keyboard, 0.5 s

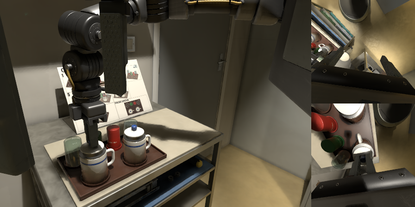R -168 298 480, 0 100 0, 64 0 -77, 17. L -54 53 138, 0 100 0, -24 0 -97, 110. Base. Camera 442, 1 36 93, 100 -2 0

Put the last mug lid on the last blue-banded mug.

R> z12
